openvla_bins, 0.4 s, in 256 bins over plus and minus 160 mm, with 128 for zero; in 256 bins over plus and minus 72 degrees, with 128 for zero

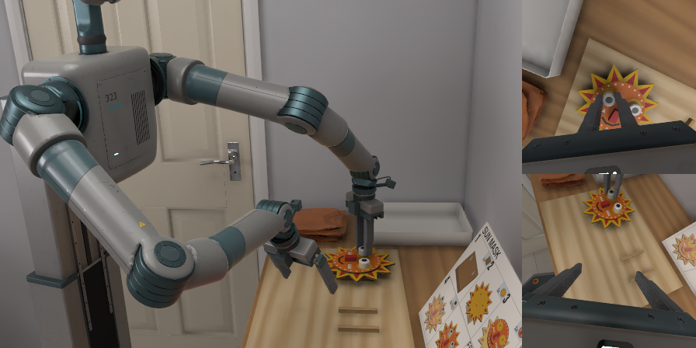R 120 265 1449, 36 66 66, 79 16 -59, 128. L 308 223 1733, 6 94 33, 42 28 -87, 31. Base. Camera 861, -5 -94 -33

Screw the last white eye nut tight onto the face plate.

128 128 128 128 128 128 255 128 128 128 133 207 156 46 128 128 128
